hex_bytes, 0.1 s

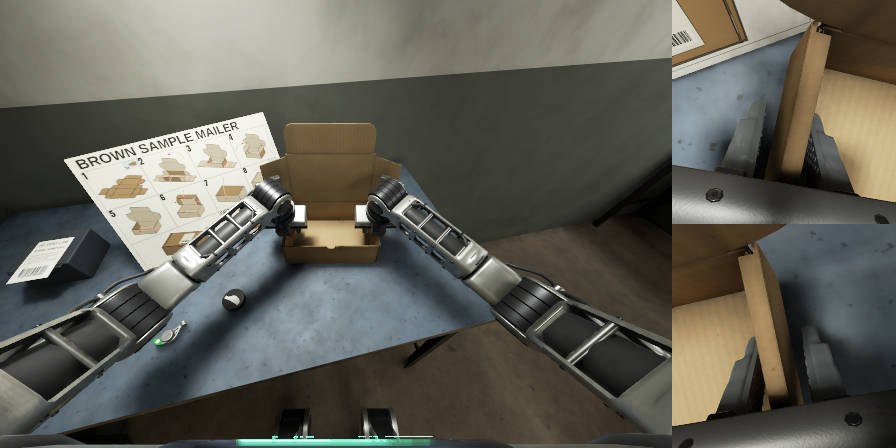R 102 494 418, 0 92 39, 100 0 1, 28. L -128 496 418, 0 92 39, 100 0 0, 29. Base. Head 0 49. Camera 518, 0 75 66, 100 0 0

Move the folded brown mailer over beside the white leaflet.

800800800800800800BF1800800800800800800BCB800800800800800
